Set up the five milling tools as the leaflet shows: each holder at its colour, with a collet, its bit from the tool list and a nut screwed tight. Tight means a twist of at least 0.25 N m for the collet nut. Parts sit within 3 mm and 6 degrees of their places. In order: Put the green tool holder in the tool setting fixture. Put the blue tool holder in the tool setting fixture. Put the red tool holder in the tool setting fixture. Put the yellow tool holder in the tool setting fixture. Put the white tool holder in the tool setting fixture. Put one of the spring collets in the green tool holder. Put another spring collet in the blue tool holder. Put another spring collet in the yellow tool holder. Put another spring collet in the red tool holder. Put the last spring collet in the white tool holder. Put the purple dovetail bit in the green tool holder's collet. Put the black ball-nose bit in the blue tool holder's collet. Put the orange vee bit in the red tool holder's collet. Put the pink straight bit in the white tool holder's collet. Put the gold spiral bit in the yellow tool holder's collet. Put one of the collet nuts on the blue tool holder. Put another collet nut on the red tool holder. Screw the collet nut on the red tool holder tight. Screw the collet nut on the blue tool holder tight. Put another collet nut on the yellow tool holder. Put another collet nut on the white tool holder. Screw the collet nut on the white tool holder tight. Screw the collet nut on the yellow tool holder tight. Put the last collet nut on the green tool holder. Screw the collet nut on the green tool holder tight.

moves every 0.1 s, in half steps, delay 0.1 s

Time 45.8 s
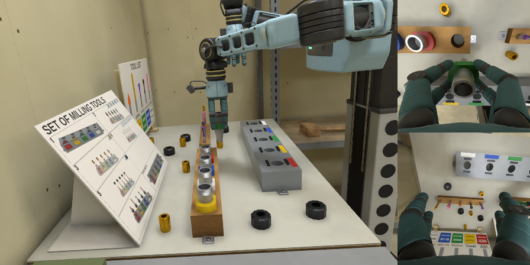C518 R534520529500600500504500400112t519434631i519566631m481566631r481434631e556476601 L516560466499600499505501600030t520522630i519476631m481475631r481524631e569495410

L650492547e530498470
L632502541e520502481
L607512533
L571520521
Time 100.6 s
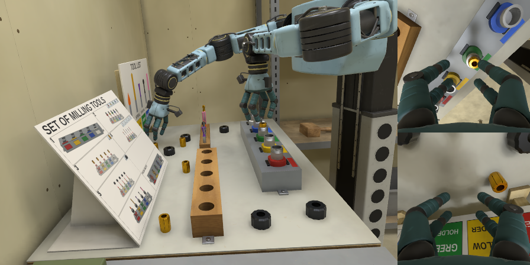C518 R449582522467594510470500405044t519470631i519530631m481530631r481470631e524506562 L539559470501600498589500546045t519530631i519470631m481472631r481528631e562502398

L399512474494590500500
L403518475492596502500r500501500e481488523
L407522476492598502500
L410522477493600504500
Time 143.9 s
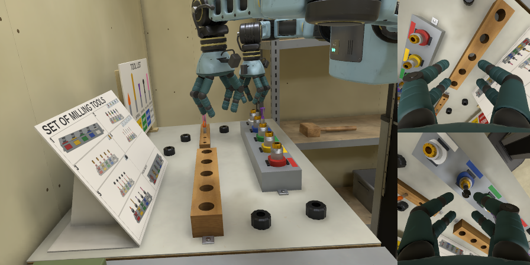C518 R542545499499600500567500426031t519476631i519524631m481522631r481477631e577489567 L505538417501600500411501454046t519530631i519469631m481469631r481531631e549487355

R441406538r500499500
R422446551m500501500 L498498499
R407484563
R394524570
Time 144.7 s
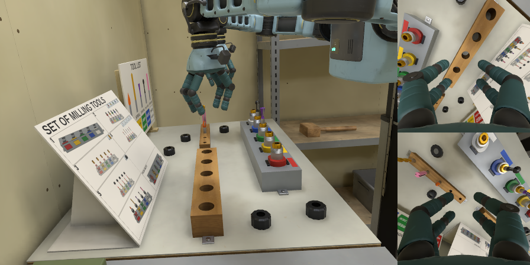C518 R510542520502600499567498426032t519476631i519524631m481524631r481476631e572490564 L502537416500600500411500454046t519530631i519469631m481469631r481531631e549487355

R417624556
R435638545
R453644533e467550469
R472636521e477548473
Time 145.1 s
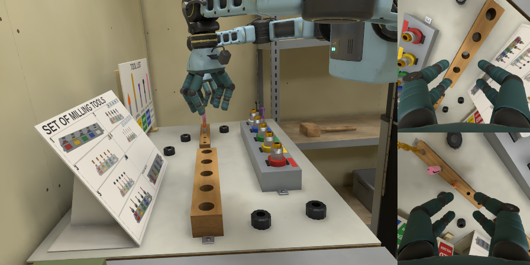C518 R497565528502600499567498426032t519476631i519524631m481524631r481476631e566498559 L502537416500600500411500454046t519530631i519469631m481469631r481531631e549487355

R488620511e484546477
R497590505e492536484
R502562501e495524489
R502532500
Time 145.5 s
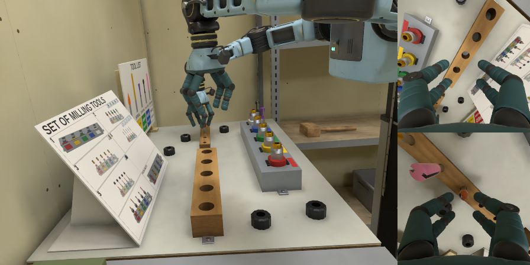C518 R495581529501600500567499426032t519476631i519524631m481524631r481476631e564504556 L502537416500600500411500454046t519530631i519469631m481469631r481531631e549487355

R502514500
hold
hold
hold
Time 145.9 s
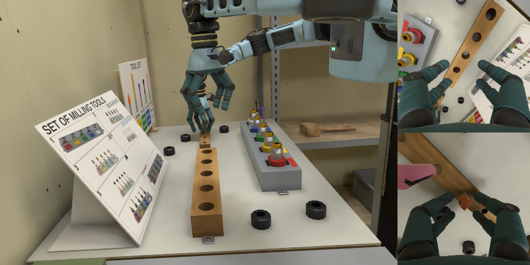C518 R495584529500600500567500426032t519476631i519524631m481524631r481476631e564505555 L502537416500600500411500454046t519530631i519469631m481469631r481531631e549487355

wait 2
R503500497500498500500t500512500i500488500m500488500r500511500
R503500495500496500500
Rt500506500m500489500r500510500
R501498498500500500500t500504500i500495500m500495500
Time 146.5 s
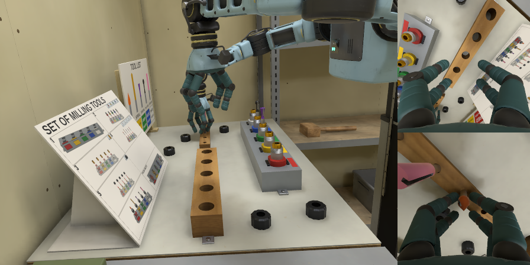C518 R495584529500600500568500427011t519486631i519513631m481513631r481487631e564505555 L502537416500600500411500454046t519530631i519469631m481469631r481531631e549487355

Rt500504499i500497499m500497499r500502499
Rt500509497i500490496m500491496r500509497
Rt500512495i500483492m500485493r500515493
R504496499t500510496i500485493m500488495r500511495
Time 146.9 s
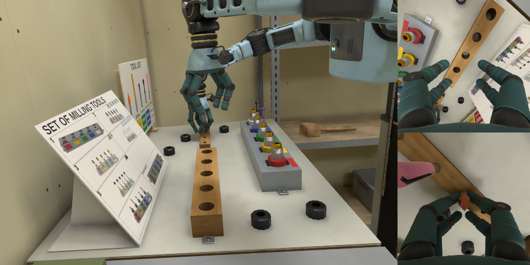C518 R495584529500600500568500427007t519489631i519512631m481506628r481494628e564505555 L502537416500600500411500454046t519530631i519469631m481469631r481531631e549487355

R504480499t500507497i500488495m500495498r500505498
R503462497t500505498i500491496m500498499r500502499
R508440490i500492497m500499500r500501500
R514430474t500504498i500493497m500501500r500499500
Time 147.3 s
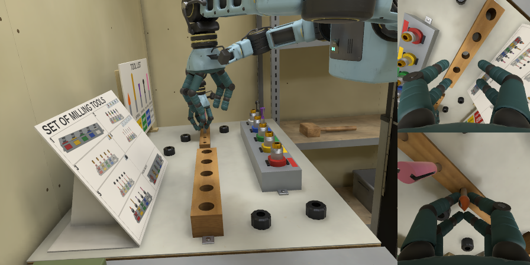C518 R496577528500600500568500426008t519489631i519513631m481506629r481493629e564503557 L502537416500600500411500454046t519530631i519469631m481469631r481531631e549487355

R529430437
R545440400t500504499i500494498
R560450369t500506498i500490496m500497499r500503499e484480485
R568458351t500509496i500485493m500492496r500508496e472480472
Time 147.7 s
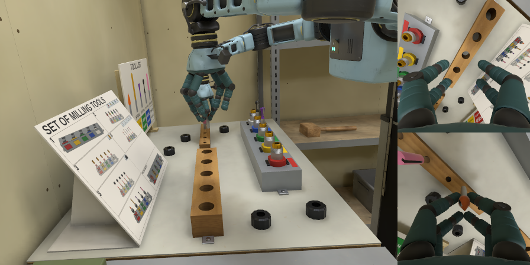C518 R502568514499600500568501427008t519489631i519513631m481507629r481492629e564499557 L502537416500600500411500454046t519530631i519469631m481469631r481531631e549487355

R571462342i500486494r500507497
R573464341t500508497i500487495m500494498
R573466341t500508497i500486494
R573466341t500509497i500485494m500493497r500507497
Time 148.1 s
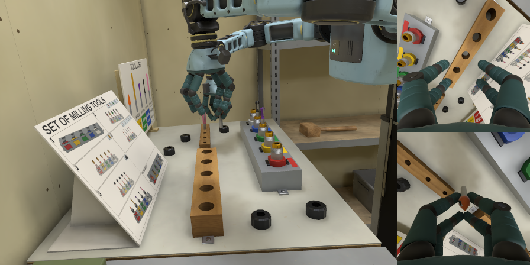C518 R513562487499600501568501426007t519489631i519512631m481506628r481493628e557497549 L502537416500600500411500454046t519530631i519469631m481469631r481531631e549488355

R573466339i500486494e445486407
R575464339t500508497i500487495m500494497r500506498
R575466339t500507497i500489495m500496498r500504498
R575466341t500506498i500491496m500498499r500502499
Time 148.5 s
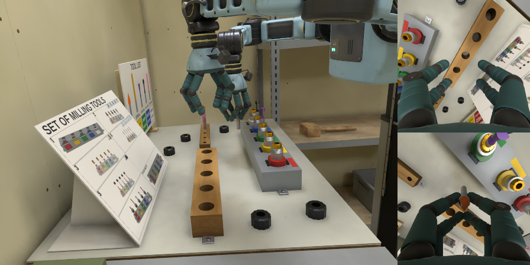C518 R525556460500600501568501427007t519489631i519512631m481505628r481493629e549494532 L502537416500600500411500454046t519530631i519469631m481469631r481531631e549487355

R573466341t500505499i500492497m500499500r500501500
R572468346t500504499i500493498m500501500r500501500e484490362
R564478362r500500501e495492373
R555492385t500503498i500495498m500502500r500499500e504494392
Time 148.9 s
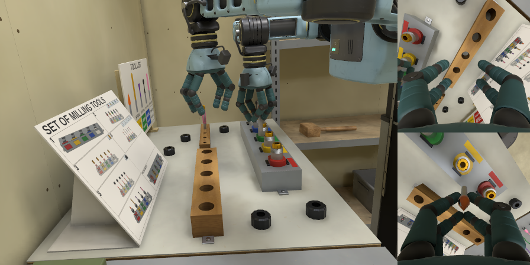C518 R538551430500600501568501427008t519489631i519513631m481507629r481492629e545493509 L502537416500600500411500454046t519530631i519469631m481469631r481531631e549487355

R538510422t500502499m500502501r500498501
R524522455i500496498m500503501r500497500
Rt500503499i500494498m500500501r500499500
R507510494t500505498i500492497m500498499r500502499
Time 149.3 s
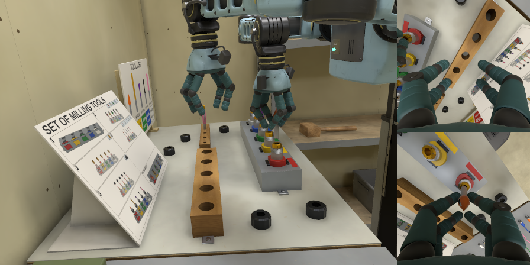C518 R542553422500600501568500427009t519488631i519513631m481509630r481490630e546494498 L502537416500600500411500454046t519530631i519469631m481469631r481531631e549487355

Rt500506498i500490496m500495498r500505498
Rt500507498i500490496m500495498
hold
Rt500506498i500491497m500498499r500502499
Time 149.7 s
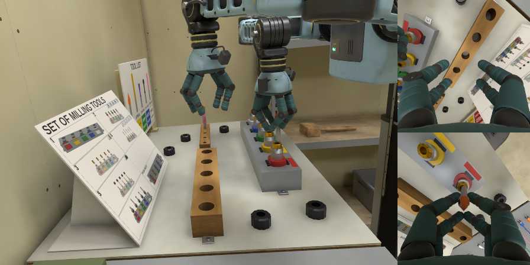C518 R542554422500600500568500427007t519489631i519512631m481506629r481493629e546494498 L502537416500600500411500454046t519530631i519469631m481469631r481531631e549487355

Rt500504498i500493498m500501500r500500501
R501498504t500503499i500495499m500502501r500498501
R501498506t500502499i500496498m500502501
Ri500496498m500503501r500497500
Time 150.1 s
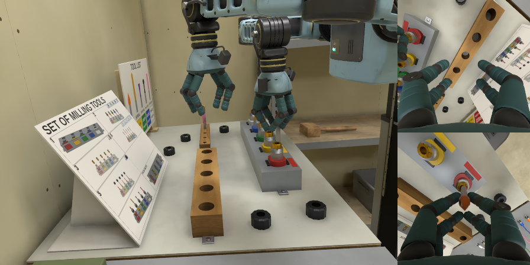C518 R542554422500600500568500427009t519488631i519513631m481508629r481491630e546494498 L502537416500600500411500454046t519530631i519469631m481469631r481531631e549487355

Ri500497499r500497501
Rt500502499
Rt500504498i500492497m500497499r500503499
Rt500505498i500489496m500495498r500506498
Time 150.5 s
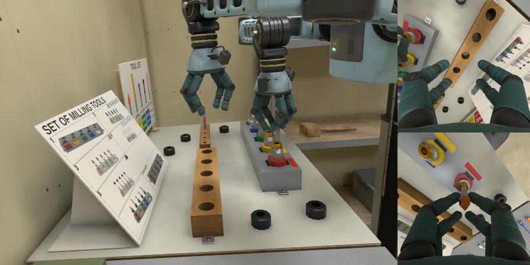C518 R542554422500600500568500427009t519489631i519513631m481509630r481489630e546494499 L502537416500600500411500454046t519530631i519469631m481469631r481531631e549487355

Rt500506498i500488496m500494498
Rt500507498i500488495m500495498r500505498
R500498502i500490496m500497499r500503499
R498500500t500505498i500492497m500499500r500501500
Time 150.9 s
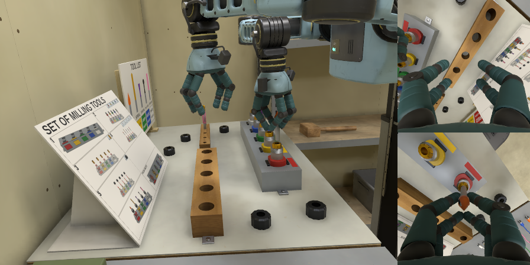C518 R542554422500600500568500427007t519489631i519512631m481506629r481493629e546494499 L502537416500600500411500454046t519530631i519469631m481469631r481531631e549487355

Rt500504498i500494497m500501500r500499500
R500502500t500503499i500495498m500502501r500498501
R500506502i500496499m500503501r500497501
R500508502i500495498m500501500r500499500
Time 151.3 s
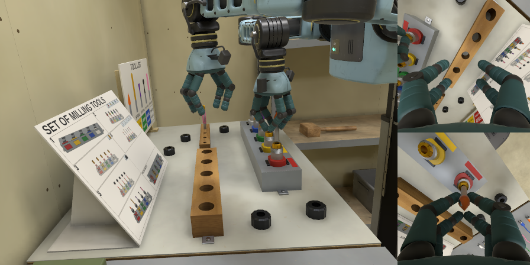C518 R541555422500600500568500427009t519488631i519513631m481508630r481491630e546494498 L502537416500600500411500454046t519530631i519469631m481469631r481531631e549487355

R503510503m500501500r500499500
R503512503t500502499i500496498m500501500r500499500
R503514503
R502518501t500503499i500494498m500499500r500501500
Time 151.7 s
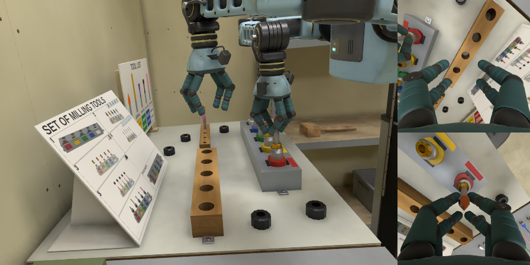C518 R541557422500600500568500427009t519488631i519513631m481509630r481490630e546495498 L502537416500600500411500454046t519530631i519469631m481469631r481531631e549487355

R502520501t500505498i500491497m500496499r500504499
R503524503t500508497i500488495m500493497r500507497
R501526504
R501524504t500506498i500491497m500497499r500503499
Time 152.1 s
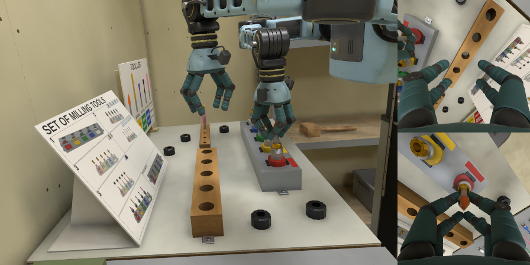C518 R541562423500600500568500427007t519489631i519512631m481506628r481493629e546497498 L502537416500600500411500454046t519530631i519469631m481469631r481531631e549487355

R501520504t500505498i500492497m500499500r500501500
R502514501i500493497m500500501r500500501
R502508501t500504499i500494498m500501500r500499500
R502504501t500503499i500495498m500501500r500499500
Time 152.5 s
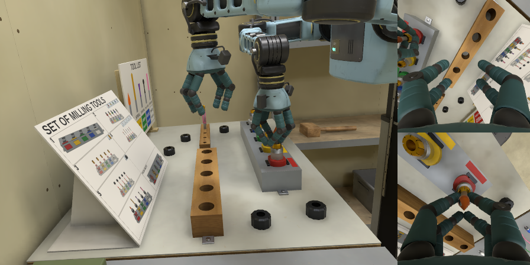C518 R541564423500600500568500427008t519488631i519513631m481507629r481492629e546499498 L502537416500600500411500454046t519530631i519469631m481469631r481531631e549487355

Rt500502499m500502500r500498500
Ri500496499m500502501r500498501
hold
Rt500505498i500492497m500498499r500502499
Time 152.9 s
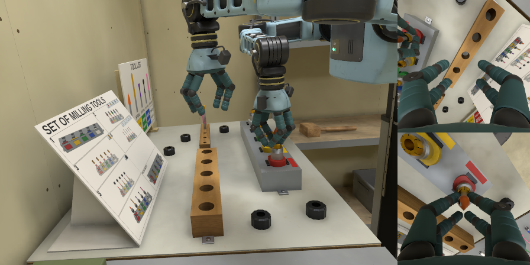C518 R541564423500600500568500427008t519488631i519513631m481508629r481491630e546499498 L502537416500600500411500454046t519530631i519469631m481469631r481531631e549487355

Rt500506498i500490496m500495498r500505498
Rt500504499i500492497m500497499r500503499
R503498503500502500500t500501499i500498499m500501500r500499500
R503498503500504500500t500499500i500502500m500504501r500496501
Rt500497500i500504500m500506501r500494501
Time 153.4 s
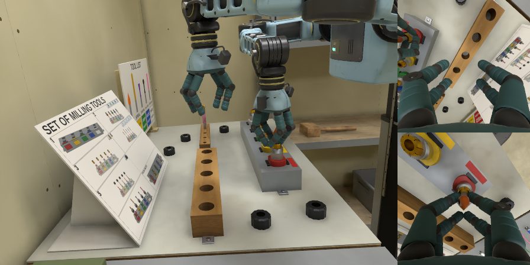C518 R541564423500600500567500426011t519487631i519514631m481509629r481490630e546499498 L502537416500600500411500454046t519530631i519469631m481469631r481531631e549487355

R500496502t500495500i500505500m500507501r500493501
R502482501500498500500t500489500i500511500m500513501r500488501
R502460501i500508500r500489501
R502420508m500509501
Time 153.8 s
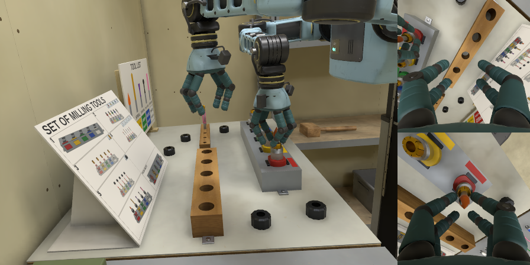C518 R541562423500600500567500426028t519478631i519522631m481519631r481480631e546498498 L502537416500600500411500454046t519530631i519469631m481469631r481531631e549487355

R499384519e498442523
R496364542
R495360569 L503498503
R492382605
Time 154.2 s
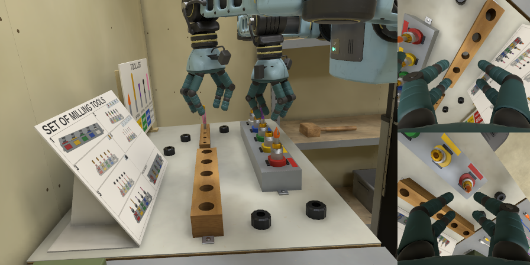C518 R540538430500600500567500426032t519476631i519524631m481524631r481477631e545488505 L502537416500600500411500454046t519530631i519469631m481469631r481531631e549487355

R486410633
R482446657e521484639
R479472668e534500650
R476488673502500500500e550506650
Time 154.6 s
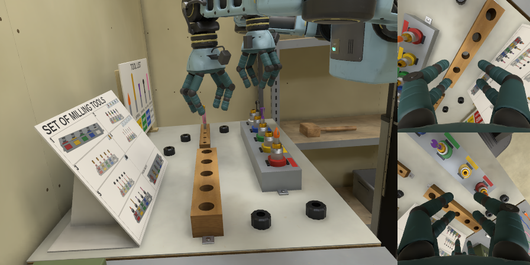C518 R536529457500600499567499426032t519476631i519524631m481524631r481477631e548484528 L502537416500600500411500454046t519530631i519469631m481469631r481531631e549487355

R471496672
R463498670
R454498668
R445498667
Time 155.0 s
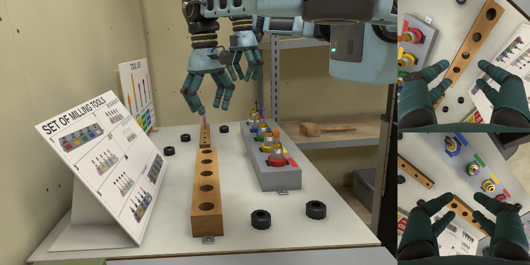C518 R531528482499600499567499426032t519476631i519524631m481524631r481476631e560487552 L502537416500600500411500454046t519530631i519469631m481469631r481531631e549487355

R436500663e571512577
R429500660e557504554
R420502656
R415510652
